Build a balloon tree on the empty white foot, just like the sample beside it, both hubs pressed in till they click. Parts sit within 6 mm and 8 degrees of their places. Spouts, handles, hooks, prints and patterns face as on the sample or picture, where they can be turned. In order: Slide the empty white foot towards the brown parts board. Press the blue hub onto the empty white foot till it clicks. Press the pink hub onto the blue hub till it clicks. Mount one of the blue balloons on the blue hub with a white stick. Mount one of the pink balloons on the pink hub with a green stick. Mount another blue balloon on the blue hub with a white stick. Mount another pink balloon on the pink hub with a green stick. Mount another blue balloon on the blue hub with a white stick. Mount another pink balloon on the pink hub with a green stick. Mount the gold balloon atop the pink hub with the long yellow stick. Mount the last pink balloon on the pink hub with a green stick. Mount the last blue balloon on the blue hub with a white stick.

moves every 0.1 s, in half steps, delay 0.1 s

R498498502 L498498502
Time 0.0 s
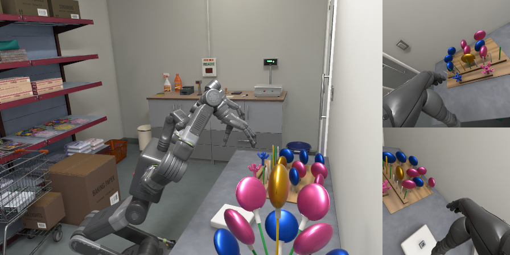C516 R543605540500600500600500491096t515488623i521606624m504606625r487607622l472604602e476615513 L552614661500600500400500509096t515512623i521394624m504394625r487393622l472396602e506609726

R496494502 L496494502
R494484502e504492502 L494486502e508498496
R492472502500500498500e502482502 L492474500500500498500e510492494
R492462502e498470502 L492462500e508480494
R492456502e496462504 L492456502500500498500e504472494
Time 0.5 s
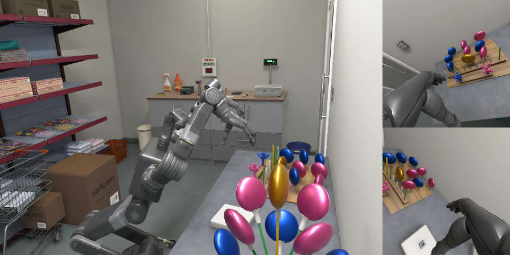C516 R542602540501600500600500491096t515488623i521606624m504606625r487607622l472604602e476612514 L552610661500600500400500509096t515512623i521394624m504394625r487393622l472396602e506607725

R494448502e494452506 L494448502e500464492
R496442502500500498500e494446510 L496442502e499458488
R498438500e495444512 L498438502e497456486
R498444502e494446510 L498444502e496456490
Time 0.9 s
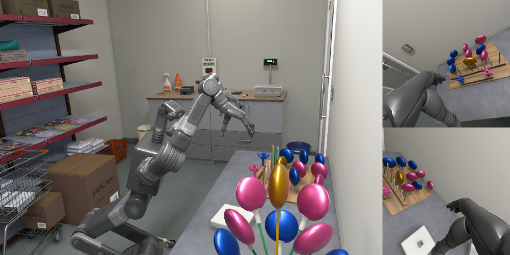C516 R541591541501600500600499490096t515488623i521606624m504606625r487607622l472604602e474601515 L550600662501600500400501509096t515512623i521394624m504394625r487393622l472396602e506599723

R498446502e492446510 L498448500e492456492
R498454502e490450506 L498456502e492460496
R498454500e490450506 L500456502e492460494
R500456500e490452506 L500456502e492460496
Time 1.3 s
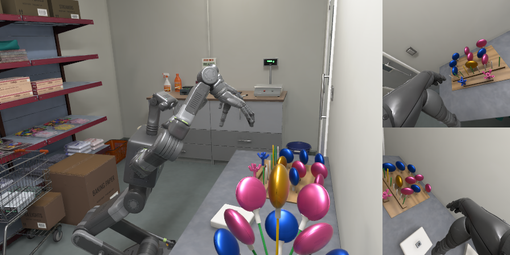C516 R541581541501600500600499491096t515488623i521606624m504606625r487607622l472604602e472591517 L550590662501600500400501509096t515512623i521394624m504394625r487393622l472396602e504590722

R498452502e492450508 L498452500e492458494
R498452502e492450510 L498452500e494458492
R498456502e492454508 L498456502e494462494
R500460502e494456508 L500460502e494464494
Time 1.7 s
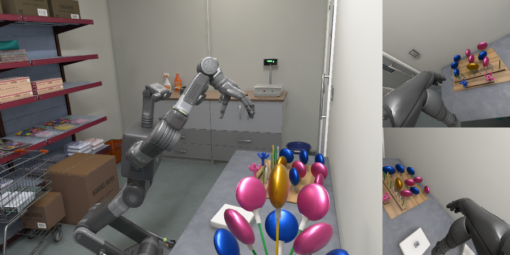C516 R541573540501600500600499491096t515488623i521606624m504606625r487607622l472604602e470582518 L550581661501600500400501510096t515512623i521394624m504394625r487393622l472396602e503582720

R500462502e494460506 L500462502e494466496
R500460502e496458506 L500460502e496466494
R498458502e494456506 L498458502e496464496
R498452502e494450508 L498454502e494460494
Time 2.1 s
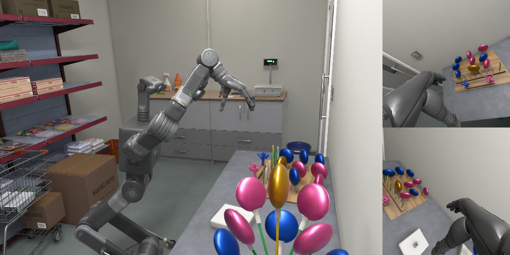C516 R542565540501600500600499491096t515488623i521606624m504606625r487607622l472604602e469573520 L551574662501600500400501509096t515512623i521394624m504394625r487393622l472396602e501575719

R498454502e494452508 L498456500e494460494
R500458502e496456508 L500458502e496464492
R500462502500500502500e498458508 L500462502e498468492
R500458500e498456508 L500458502e498464492
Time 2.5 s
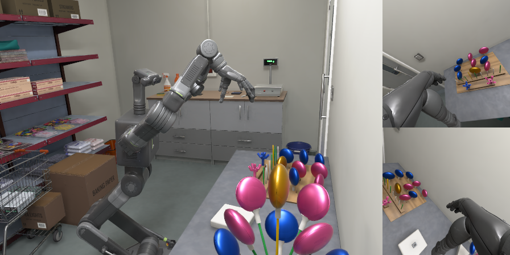C516 R542557541501600500600499491096t515488623i521606624m504606625r487607622l472604602e468565521 L551566661501600500400501509096t515512623i521394624m504394625r487393622l472396602e500568718

R500456502e498454506 L500456502e498462492
R500454502e496452506 L500454502e498460492
R500454502e496452506 L498454500e500462492
R500452500e498452506 L500454500e500460490
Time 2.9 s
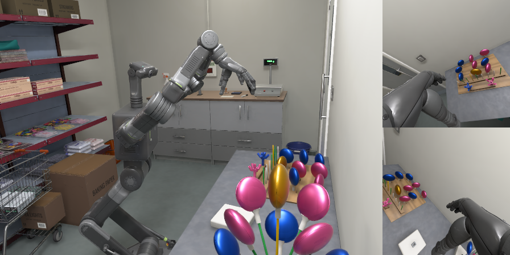C516 R542549540500600500600500491096t515488623i521606624m504606625r487607622l472604602e468555522 L552558661501600500400501509096t515512623i521394624m504394625r487393622l472396602e500560717

R500452502e498452506 L500454502500500502500e502460490
R500454502e500454506 L500454502e502464490
R500458502e500458504 L500458502e504468492
R498464502e498462498 L500466502e506474496
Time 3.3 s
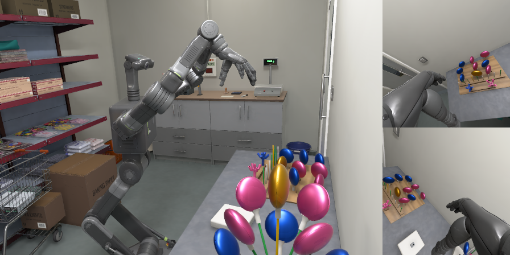C516 R543541540500600500600500491096t515488623i521606624m504606625r487607622l472604602e467547523 L552549661500600500400500509096t515512623i521394624m504394625r487393622l472396602e500553715

R498474502e498472496 L498476502e506484496
Re500484496 L498486502e508496494
R498494500 Le508504492
hold
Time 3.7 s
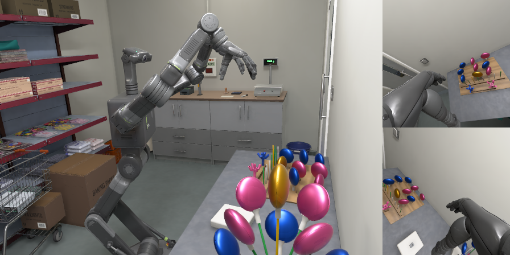C516 R543537540500600500600500491096t515488623i521606624m504606625r487607622l472604602e467543522 L552545661500600500400500509096t515512623i521394624m504394625r487393622l472396602e502551714

hold
hold
hold
B500500498
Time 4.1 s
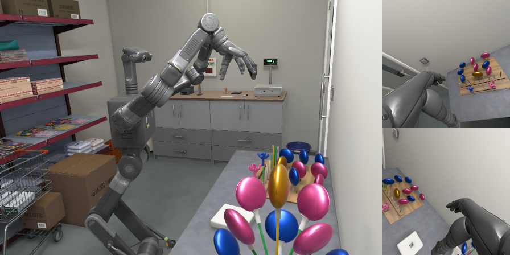C516 R543537540500600500600500491096t515488623i521606624m504606625r487607622l472604602e467543522 L552545661500600500400500509096t515512623i521394624m504394625r487393622l472396602e502552713

B501501492
B502502482
R498498502 B504503471
B505504461
